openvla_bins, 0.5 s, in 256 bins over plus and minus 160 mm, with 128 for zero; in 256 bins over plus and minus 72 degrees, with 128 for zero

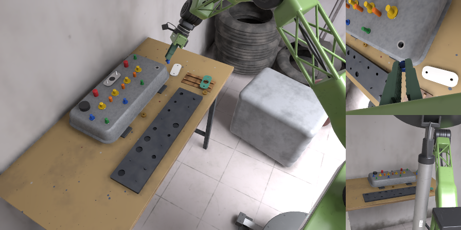R -30 -268 1268, -49 77 40, -15 -53 83, 10. Camera 933, 0 -63 -77

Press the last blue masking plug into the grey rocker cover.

97 135 114 145 77 99 1
